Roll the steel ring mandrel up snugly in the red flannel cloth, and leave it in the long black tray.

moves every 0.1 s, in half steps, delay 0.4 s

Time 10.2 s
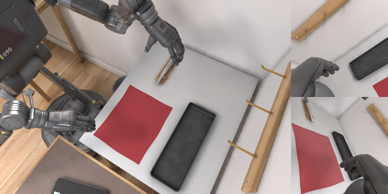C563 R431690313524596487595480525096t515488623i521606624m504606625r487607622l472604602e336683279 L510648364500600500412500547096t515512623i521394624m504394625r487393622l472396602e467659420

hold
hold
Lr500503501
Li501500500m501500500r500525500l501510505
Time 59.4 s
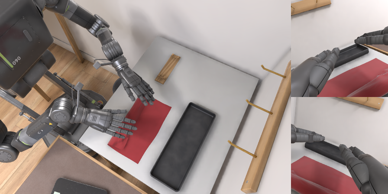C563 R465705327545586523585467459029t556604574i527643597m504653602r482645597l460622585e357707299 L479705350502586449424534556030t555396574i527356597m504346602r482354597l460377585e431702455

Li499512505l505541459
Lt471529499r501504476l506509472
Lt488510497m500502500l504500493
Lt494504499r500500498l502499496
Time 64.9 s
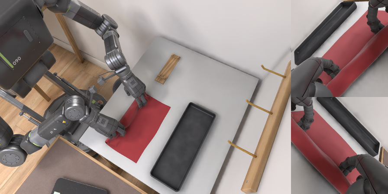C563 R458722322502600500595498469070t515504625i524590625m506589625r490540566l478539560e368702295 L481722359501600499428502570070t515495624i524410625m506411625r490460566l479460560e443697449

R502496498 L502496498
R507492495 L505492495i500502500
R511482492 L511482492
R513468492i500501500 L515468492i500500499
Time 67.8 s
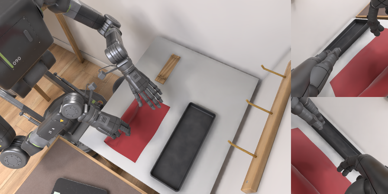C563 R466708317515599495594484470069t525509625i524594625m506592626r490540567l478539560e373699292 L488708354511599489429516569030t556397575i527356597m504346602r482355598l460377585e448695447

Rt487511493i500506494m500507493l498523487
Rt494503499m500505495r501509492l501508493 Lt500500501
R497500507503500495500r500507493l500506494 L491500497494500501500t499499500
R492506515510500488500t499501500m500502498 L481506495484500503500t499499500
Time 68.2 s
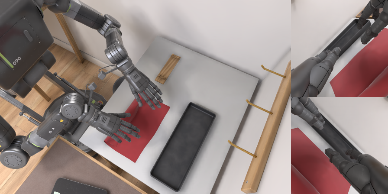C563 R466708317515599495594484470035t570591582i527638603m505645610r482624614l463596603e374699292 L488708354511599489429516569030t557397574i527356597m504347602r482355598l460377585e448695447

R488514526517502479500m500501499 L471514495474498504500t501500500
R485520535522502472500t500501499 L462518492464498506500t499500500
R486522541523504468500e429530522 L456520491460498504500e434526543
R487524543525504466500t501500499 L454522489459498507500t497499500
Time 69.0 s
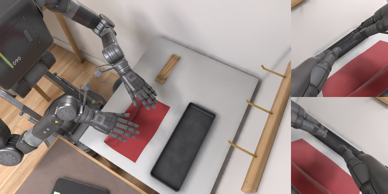C563 R465711324532594508590472465030t556604575i527644597m504653602r482645598l460623585e362704296 L481711352508594467428528563030t557397574i527356597m504347602r482355598l460377585e437700454

R490528538523502468500 L460526488462498506500t498499500
R491528534520502470500 L462528488464498506500t499500500
R494528527517502479500 L472528490472498504500t499500500
R497526517510502488500 L485526494484498503500
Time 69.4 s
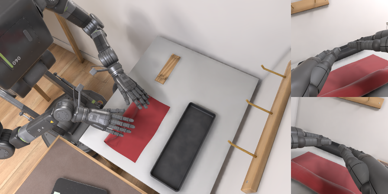C563 R463716333553582522581459457030t556604574i527644597m504653602r482645598l460623585e347710304 L472715349505582443425541552030t557397574i527356597m504347602r482355598l460377585e422705460

R501518504 L495518497
R502508500502500498500
R502502498
hold
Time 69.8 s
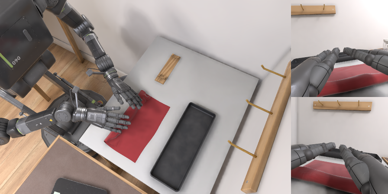C563 R462721341567566532572452450030t555604574i527644597m504653602r482645598l460623585e336713318 L465720346503566425423549540030t555396574i527356597m504347602r482355598l460377585e408707461

hold
hold
hold
L504500497
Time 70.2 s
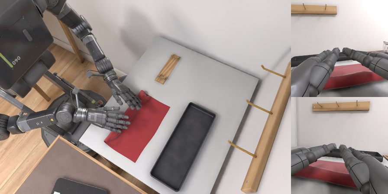C563 R462723341569564533570451449030t555604574i527644597m504653602r482645598l460623585e335713322 L464723346503564423422550538030t555396574i527356597m504347602r482355598l460377585e407708461

R502500498
hold
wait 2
R500508500 L500508500
R498522500 L498520500
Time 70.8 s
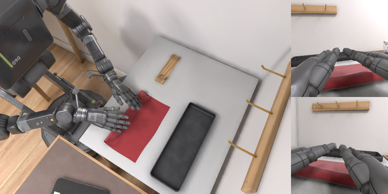C563 R462723341569564533570451449030t555604574i527644597m504653602r482645598l460623585e335713322 L465723346503564423422550539030t555396574i527356597m504347602r482355598l460377585e407708460

R498530500 L498528500
R500526500 L500524500
R502518500 L500516498
R500512498 L500512498500500502500
R505510495l500499501 L505508495l498502502
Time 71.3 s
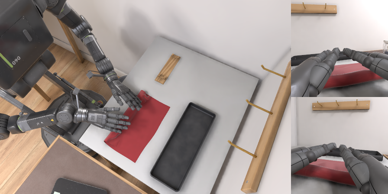C563 R462725341569564533570451449030t555604574i527644597m504653602r482645598l460623585e334713323 L464724346503564423422550539030t555396574i527356597m504347602r482355598l460377585e407708460

R515508490 L515506490l498503503
R528506483l499498502 L528504483l497504504
R537506478 L541506475
R544504473l498498502 L548506470l497503503
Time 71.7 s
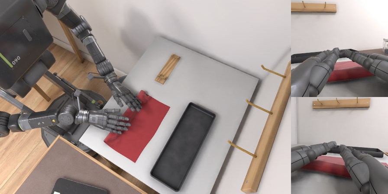C563 R461729342570564533570450449030t555604574i527644597m504653602r482645598l460624584e334713325 L464727346504564423423551538030t555396574i527356597m504347602r482355598l462375583e406708460

R548504472l498498502 L549506468l497503503
R548506470l498498502 L550506470
R548506472 L550506470
R544504473 L548506472l498503503
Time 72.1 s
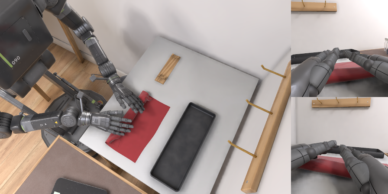C563 R465730339570564532570450449030t555604574i527644597m504653602r482645598l461624584e338714323 L469727343504564423423551539030t555396574i527356597m504347602r482355598l461377584e411708457

R543504475 L544506473
R533504480 L535506478l499501502
R518506489 Ll500499499
Ll500498498
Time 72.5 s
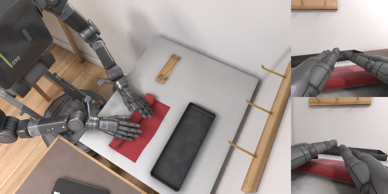C563 R474730334569564532570450449030t555604574i527644597m504653602r482645598l460622586e347713319 L478727338504565424423551539030t555396574i527356597m504347602r482355598l460378586e420708452

Rl501501500 Ll501498498
Ll501498498
hold
R502498500 L500502498l501499499
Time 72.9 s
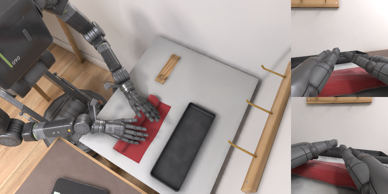C563 R480729330569565532570450449030t555604574i527644597m504653602r482645598l459622586e353712316 L485727334504565424423551539030t555396574i527356597m504347602r482355598l458380588e426707447

R498482502506498499500l500500499 L496492501495502507500
R489468508506498499500 L485480507
R472462517506498499500l500500499 L470474517495502507500
R459472523l500499500 L457478525
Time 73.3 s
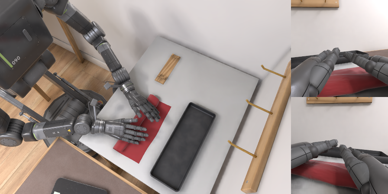C563 R480730330569565532570450449030t555604574i527644597m504653602r482645598l460623586e353712315 L485727334504565424423550539030t555396574i527356597m504347602r482355598l459377586e426707447

R454488528l500499501 L452492528
R463498522l499503496 L461500523l500501500
R480502511l499504495
hold
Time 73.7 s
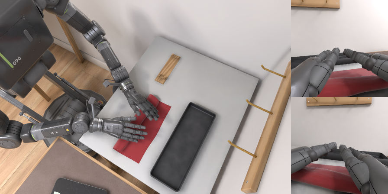C563 R478725331569564534571452448030t555604574i527644597m504653602r482645598l461621588e351712314 L482724335502564423422549539030t555396574i527356597m504347602r482355598l460377585e425707450

L502500498
hold
hold
hold
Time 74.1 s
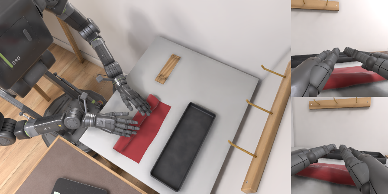C563 R471723336569564535571452448030t555604574i527644597m504653602r482645598l461620589e344713317 L475723340501563423421548538030t555396574i527356597m504347602r482355598l460378585e418708455

hold
R500500500 L498500500
hold
hold
hold
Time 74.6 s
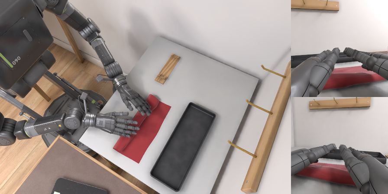C563 R471724336569564535571452448030t555604574i527644597m504653602r482645598l460620588e344713317 L475723340501563423421548538030t555396574i527356597m504347602r482355598l460378585e418707455

R498502500 L500500498
R498512500 L498508500
R498524500 L496518501
R500526500 L496522501
R500520500 L498518500
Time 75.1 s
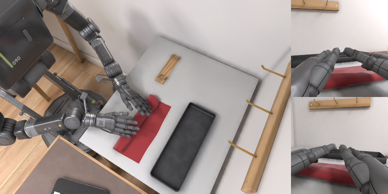C563 R471724336569564535571452448030t555604574i527644597m504653602r482645598l460621588e344713317 L474723340501563423421548538030t555396574i527356597m504347602r482355598l460378585e418707455

R500514498l500499500 L500512500l500500501
Rl499499500 L502510498l499501502
R509508494l498499499 L509506492
R520508489l497499499 L518506487l498503504
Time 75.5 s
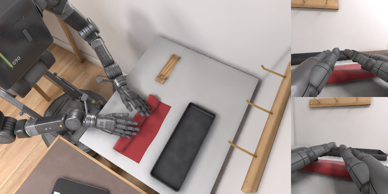C563 R471727336569563535571451448030t555604574i527644597m504653602r482645598l461622587e343713319 L474726340501563422421549538030t555396574i527356597m504347602r482355598l461377584e417708455

R535508480l497500498 L533506478l497504504
R542506473l496500498 L544508473
R548506470l496503494 L550508470l497504504
R550506470l497501496 L550506470l497502503
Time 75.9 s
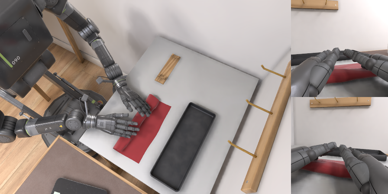C563 R471728336569564534570450449030t555604574i527644597m504653602r482645598l462622587e343713319 L475727340502563423422550539030t555396574i527356597m504347602r482355598l462375583e418708454

R548506470l497504492 L550506470l497502503
R546504470l498503492 L548506470l497502502
R544502473l499503494 L544506473l499504504
R539502475l500501497 L539506475l499500500
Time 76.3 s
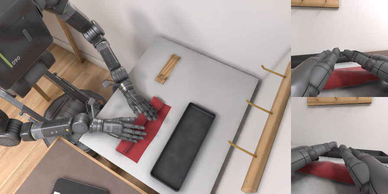C563 R479728331569564534571451449030t555604574i527644597m504653602r482645598l460622586e351713316 L483727334502564423422550539030t555396574i527356597m504347602r482355598l461378586e425707450

R524502484 L524506484
Rl501500501 Ll500497496
Rl501500503 Ll501498497
Rl501499504 L500508500l502498497
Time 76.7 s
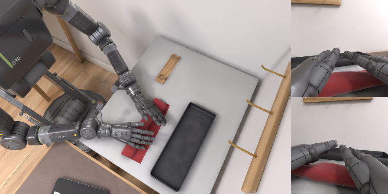C563 R488729325569564534571451449030t555604574i527644597m504653602r482645598l458626578e360710312 L492726329502564423422549539030t555396574i527356597m504347602r482355598l459382591e434704444

R502504500 Ll501497497
Rl501499503
Rl501498504 Ll500498497
R500502500l501497505 L500506498l500498497
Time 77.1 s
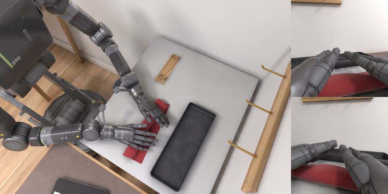C563 R490729324569564534571451449030t555604574i527644597m504653602r482645598l459626579e363710310 L494726328502564423422549539030t555396574i527356597m504347602r482355598l459380589e437703442

R496488503l501496504 L496496501
R489474506502500500500l500498502 L491486506
R476466514l500499501 L476478514496500503500l499498497
R461470523500500498500l500501499 L461476523
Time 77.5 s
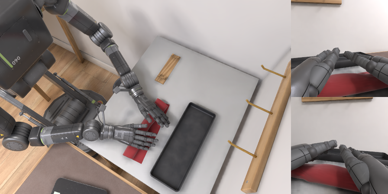C563 R490729324569564534571451449030t555604574i527644597m504653602r482645598l460625583e363709311 L495726328502564424422549539030t555396574i527356597m504347602r482355598l460378587e437703442

R452482528l500501499 L452486528
R454494526 L454496526
R472502517 L470502515
R491502506
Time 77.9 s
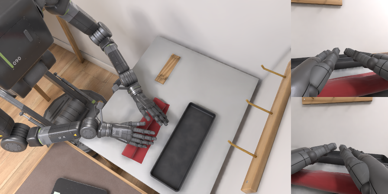C563 R488724326569564534571452448030t555604574i527644597m504653602r482645598l460622586e361710310 L492724329501564423421548538030t555396574i527356597m504347602r482355598l460379587e435704443

R500500500
hold
L500498500
R500506500 L494504503
